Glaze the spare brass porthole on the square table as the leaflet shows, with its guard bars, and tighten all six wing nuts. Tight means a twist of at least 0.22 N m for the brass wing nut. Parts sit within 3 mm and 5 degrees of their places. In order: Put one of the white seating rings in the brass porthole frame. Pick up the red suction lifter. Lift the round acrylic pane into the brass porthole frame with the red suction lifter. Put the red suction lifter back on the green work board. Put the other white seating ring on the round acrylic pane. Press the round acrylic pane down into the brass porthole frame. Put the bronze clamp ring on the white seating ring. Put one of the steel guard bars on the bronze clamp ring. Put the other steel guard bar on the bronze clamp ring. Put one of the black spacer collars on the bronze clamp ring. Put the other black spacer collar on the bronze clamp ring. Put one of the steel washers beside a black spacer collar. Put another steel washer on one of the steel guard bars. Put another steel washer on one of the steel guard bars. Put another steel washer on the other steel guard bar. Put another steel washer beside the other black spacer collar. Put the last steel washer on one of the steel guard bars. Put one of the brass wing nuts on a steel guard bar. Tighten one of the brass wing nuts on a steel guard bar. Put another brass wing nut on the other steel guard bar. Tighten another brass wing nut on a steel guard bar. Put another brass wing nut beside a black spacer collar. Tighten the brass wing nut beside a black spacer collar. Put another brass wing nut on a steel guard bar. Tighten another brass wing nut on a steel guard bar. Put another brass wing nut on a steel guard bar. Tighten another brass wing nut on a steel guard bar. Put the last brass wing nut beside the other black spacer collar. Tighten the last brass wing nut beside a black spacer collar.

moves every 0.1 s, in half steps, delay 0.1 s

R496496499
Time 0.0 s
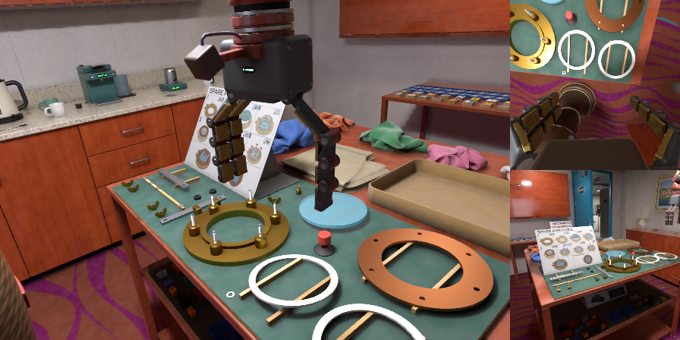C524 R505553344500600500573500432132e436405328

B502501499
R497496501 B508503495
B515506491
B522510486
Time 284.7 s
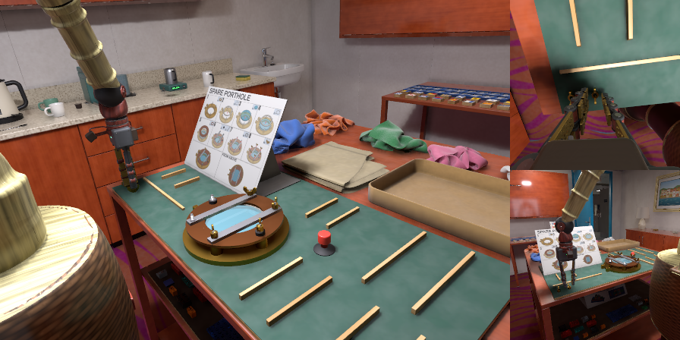C524 R394615495499600500555500416028e396463431

hold
R500498496
hold
hold
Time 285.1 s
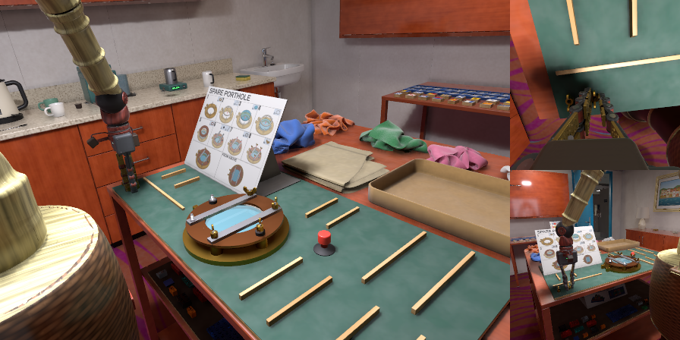C524 R394617495499600500555501416014e396463432

hold
hold
R503486495
R505472489501498498500
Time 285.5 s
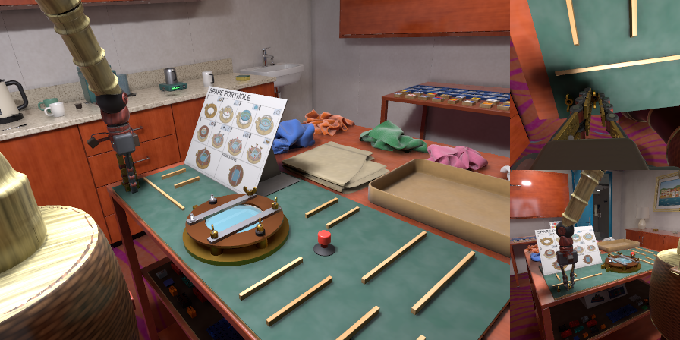C524 R394617495499600500555501416013e396463431

R515456479500494500500
R529446465500488500500
R544440449500484500500
R557440433498480499500
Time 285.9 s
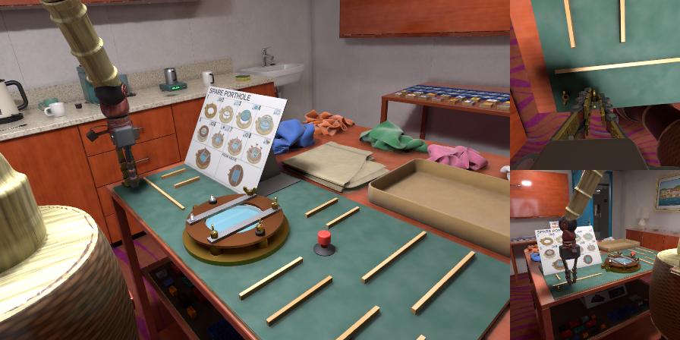C524 R399608490499600501560501420013e399454422

R566448424498478499500
R571460418498478499500
R573470414498478499500
R574474412496478498500
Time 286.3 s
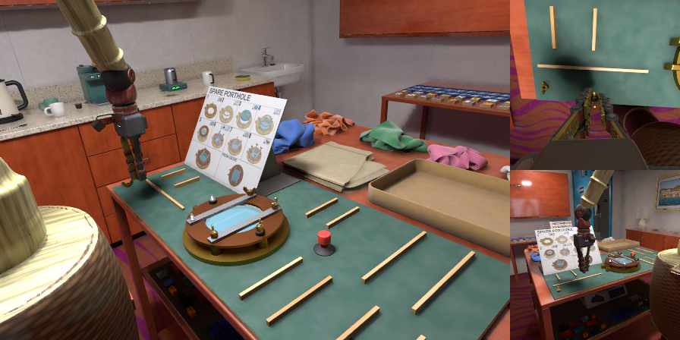C524 R414598474499600501572502431013e407444408

R576478413496478498500
R577484411498478499500
R575490410499476497500
R576492409497476496500
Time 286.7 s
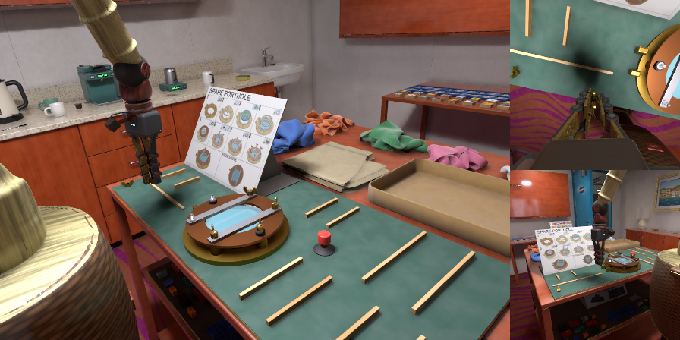C524 R428595458498600501581502442013e412439399

R578496410497478496500
R577500411498478499500
R572506416498480499500
R565510426497482496500
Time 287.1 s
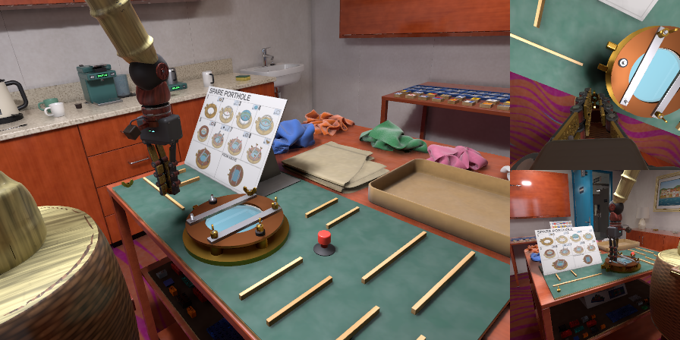C524 R446594436498600501591502459013e420436387

R549514440497484496500
R533516458499488497500
R518514478
R507510490498498499500
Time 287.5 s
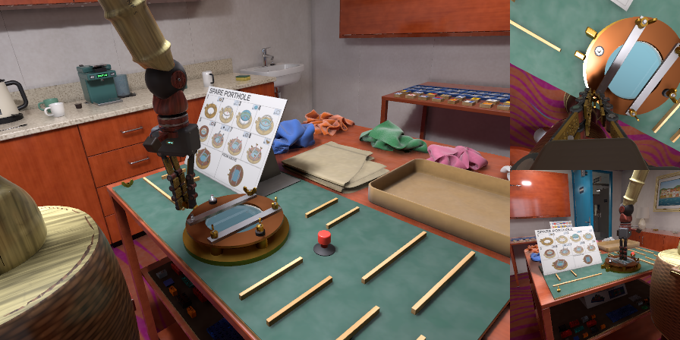C524 R456598425499600501595501468013e424437385

hold
R500500496
hold
hold
